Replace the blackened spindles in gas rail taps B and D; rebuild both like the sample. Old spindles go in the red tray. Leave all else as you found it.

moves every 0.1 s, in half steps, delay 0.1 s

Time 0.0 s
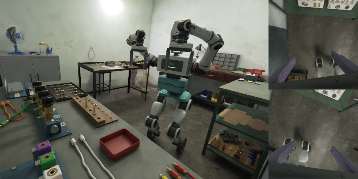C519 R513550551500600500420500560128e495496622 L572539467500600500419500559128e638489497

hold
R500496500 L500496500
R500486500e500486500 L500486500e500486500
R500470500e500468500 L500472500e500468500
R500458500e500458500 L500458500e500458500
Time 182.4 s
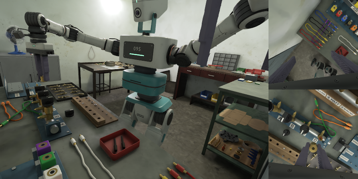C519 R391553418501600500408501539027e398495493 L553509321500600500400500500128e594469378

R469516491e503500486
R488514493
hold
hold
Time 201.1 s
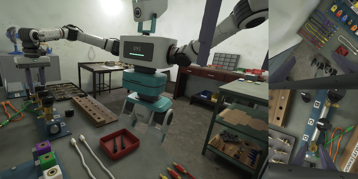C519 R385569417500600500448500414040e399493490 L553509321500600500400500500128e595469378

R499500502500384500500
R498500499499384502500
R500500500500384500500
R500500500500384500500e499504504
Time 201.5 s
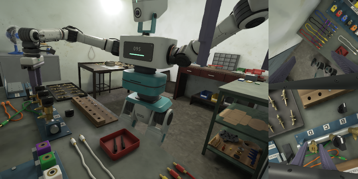C519 R385569417500600500534500406040e399496490 L553509321500600500400500500128e594469378

R500500500500384500500
R500500500500382500500
R500500500500382500500
R500500500500384500500
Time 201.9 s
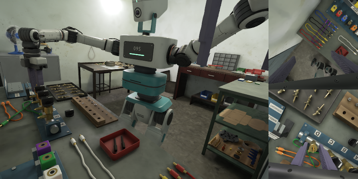C519 R385569417500600500594500467040e398497490 L553509321500600500400500500128e595469378

R500500500500384500500e499502502
R500502500500384500500
R500500500500384500500
R500500500500384500500
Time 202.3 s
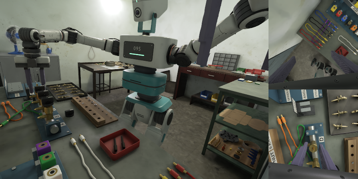C519 R385569417500600500585500552040e398498491 L553509321500600500400500500128e595469378

R500500500500384500500
R500500500502384501500e501500498
R500500500502384501500
R501500498500384500500
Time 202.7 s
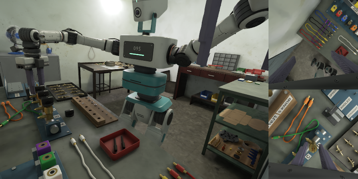C519 R384569417499600500513500599040e398500491 L553509321500600500400500500128e595469378

R500500500501384498500
R500500500500384500500
R500500500500384500500
R500500500500390500460e501498498
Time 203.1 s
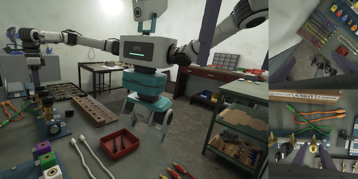C519 R385569417500600500432500573040e397501491 L553509321500600500400500500128e595469378

R500500500500426500500
hold
R500500500500534500500
R500500500500584500500
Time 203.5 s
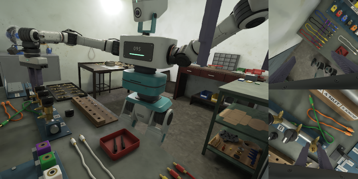C519 R385569417500600500409500541028e398501491 L553509321500600500400500500128e594469378

R500500500500604500500
R500500500500606500500
R500502500500606500500
R500502500500606500500e501490496
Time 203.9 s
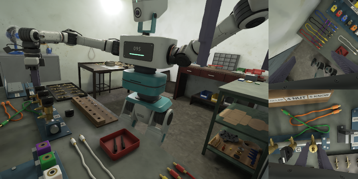C519 R385569417500600500463500593027e398501491 L553509321500600500400500500128e594469378

R500502500500606500500
R500502500500606500500
R500502500500608500500
R500500500500608500500
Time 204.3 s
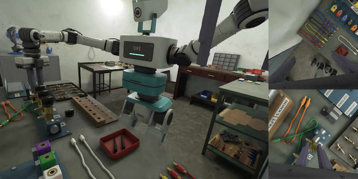C519 R385569417500600500541500591028e398500491 L553509321500600500400500500128e595469378

R500500500500608500500
R500500500500608500500e502490501
R497500501500610500500
R500500500500602500500
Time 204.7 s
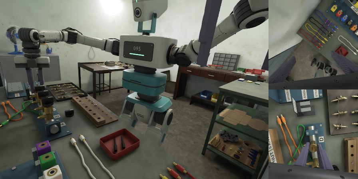C519 R385569417500600500594500533028e398499490 L553509321500600500400500500128e595469378

R500500500500564500500
R500500500500526500500
hold
hold
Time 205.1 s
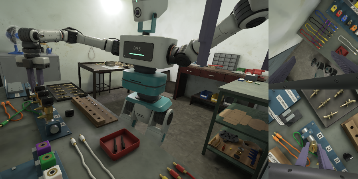C519 R385569417500600500600500496028e398498490 L553509321500600500400500500128e595469378

R500500500500502500513
hold
hold
hold
hold
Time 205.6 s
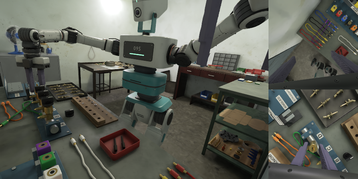C519 R385569417500600500600500495041e398498490 L553509321500600500400500500128e595469378

hold
R500482500500488500500
R500464500500472500500
R502450501500456500500
R508444503500444500500
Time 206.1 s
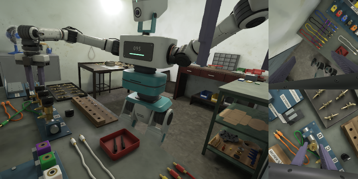C519 R385566417500600500600500505041e398497490 L553509321500600500400500500128e595469378

R533456508500432500500
R562476510500422500500e500484517
R584498499500412500500
R596514482500402500500
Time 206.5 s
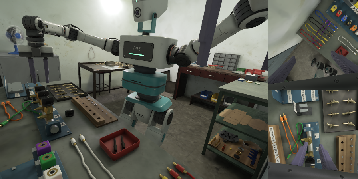C519 R392556418500600500585500553041e399493493 L553509321500600500400500500128e595469378

R597526468503398499500
R592534459503396499500
R588542453501396498500e516512444
R581548449499398497500
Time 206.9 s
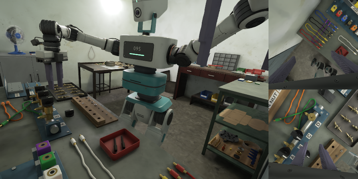C519 R413561412499600501523500597041e400495486 L553509321500600500400500500128e595469378

R569556451500400500500
R556562457500406500500
R534554472499430497500
R513540488498460499500
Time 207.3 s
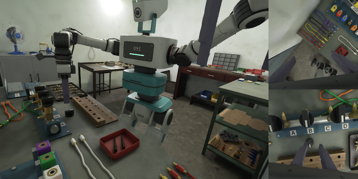C519 R428574401499600501450499587041e405500472 L553509321500600500400500500128e594469378

R503522497498482499500
R502506501500494500500
hold
hold
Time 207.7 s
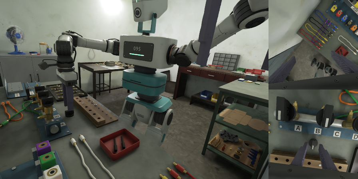C519 R430579400500600500434500575041e405504470 L553509321500600500400500500128e594469378

R500518500
R498534499
R498530499
R500518500500500500460
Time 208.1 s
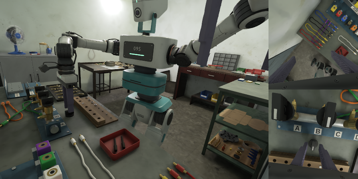C519 R430583400500600500434500575041e405505470 L553509321500600500400500500128e594469378

R502510501
R500504500
hold
hold
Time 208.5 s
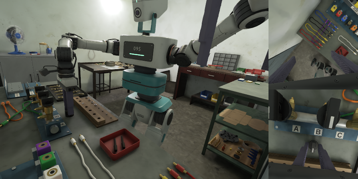C519 R430585400500600500434500575024e405507470 L553509321500600500400500500128e594469378

hold
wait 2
R500488500
R499472502
R493448506
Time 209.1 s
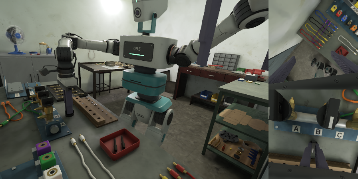C519 R430584400500600500434500575013e405506470 L553509321500600500400500500128e594469378

R487430512
R473418520e491456529
R459420530
R445426539
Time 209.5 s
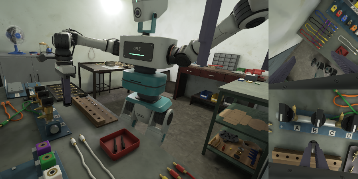C519 R427570402500600500434500575013e404499474 L553509321500600500400500500128e594469378

R437436543
R429446542
R421456541
R414466536
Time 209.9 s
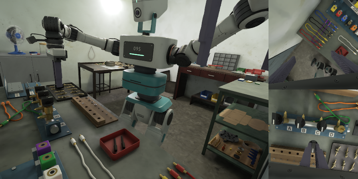C519 R413556411500600500434500575013e400494485 L553509321500600500400500500128e594469378

R410474531
R408486517
R413498504
R438512494
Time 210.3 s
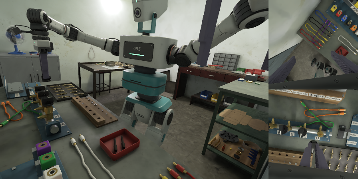C519 R394550418501600500434501575013e399494492 L553509321500600500400500500128e594469378

R467516490
R488512493
hold
hold
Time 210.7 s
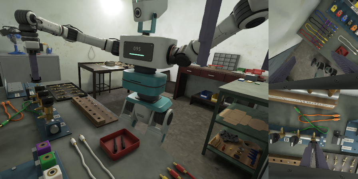C519 R384552417500600500434500575013e399496489 L553509321500600500400500500128e595469378

hold
R501506498
R501512498
R500514500
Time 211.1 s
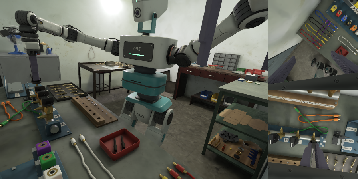C519 R385553416500600500434500575013e399496489 L553509321500600500400500500128e594469378

R500512500
R500508500
hold
hold
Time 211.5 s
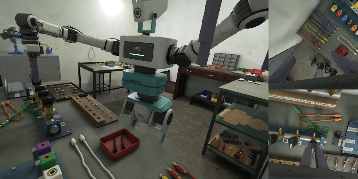C519 R384555416500600500434500575013e399497490 L553509321500600500400500500128e594469378

hold
R500512500e500496504
R500526500
R500530500
R500530500
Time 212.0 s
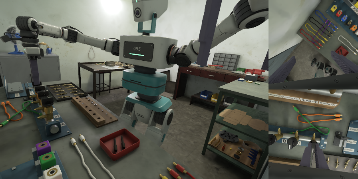C519 R384558416500600500434500575013e398497490 L553509321500600500400500500128e594469378

R500544500
R500554500
R500554500
hold
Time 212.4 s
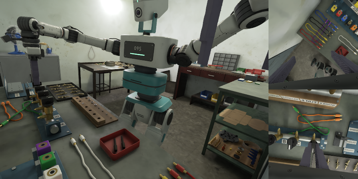C519 R384558416499600499434500575014e398498490 L554508322499600499400499500128e595469378

hold
hold
R500528500
R500506500
R502498501
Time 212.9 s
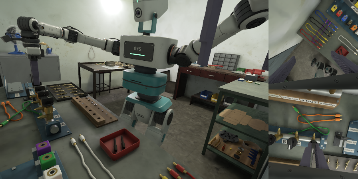C519 R384558416499600499434500575013e398498490 L554509322500600500400500500128e595470378

R500494500
hold
hold
hold
R500492500501500498517
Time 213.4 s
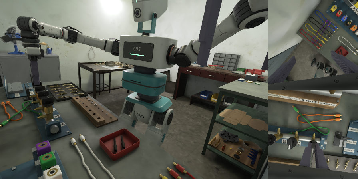C519 R384558416499600500434500575013e398497491 L553509321500600500400500500128e594469378

R500494500
hold
R502498501
hold
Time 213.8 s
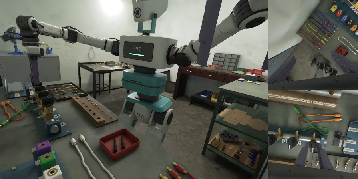C519 R384557416500600499434500575030e398497490 L553509321500600500400500500128e594469378

hold
hold
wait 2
R500484500
R503464503
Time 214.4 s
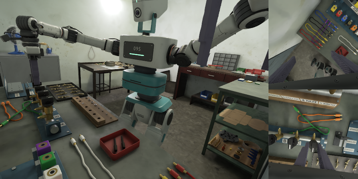C519 R384557417500600500434500575030e398497490 L553509321500600500400500500128e594469378

R518440515
R536426530500500500530
R555432548
R567448561
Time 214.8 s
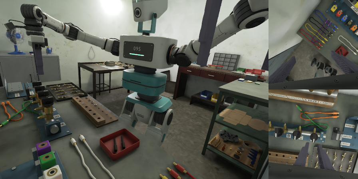C519 R390544421500600499434500575030e399493493 L553509321500600500400500500128e594469378

R574464566e497484559
R574476566
R558486551
R537492533
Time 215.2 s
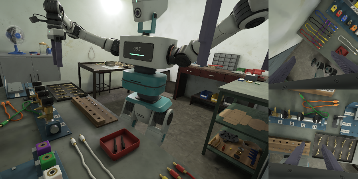C519 R406536435499600499434500575060e398490506 L553509321500600500400500500128e594469378

R518498515
R507500505
hold
hold
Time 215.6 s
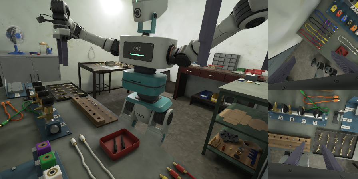C519 R409535438500600500434500575060e398490509 L553509321500600500400500500128e594469378

hold
hold
hold
hold
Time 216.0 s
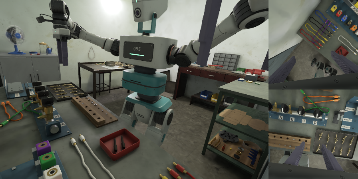C519 R409535438500600500434500575060e398490509 L553509321500600500400500500128e594469378

hold
hold
hold
hold
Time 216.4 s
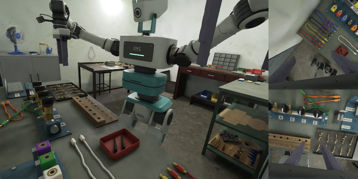C519 R409535438500600500434500575060e398490509 L553509321500600500400500500128e594469378

done
